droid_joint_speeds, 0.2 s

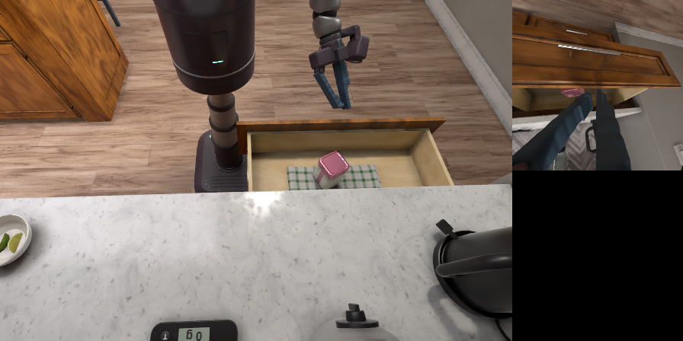R joints -91 24 -9 32 63 -16 31, 240 429 906, 67 30 -68, -40 92 1, 11. Torso joints 389. Camera 797 115 1518, -47 3 -88, 4 100 1

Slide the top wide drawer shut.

[-0.23, 0.14, 0.04, -0.11, 0.37, -0.01, -0.18, 1.00, 0.000]
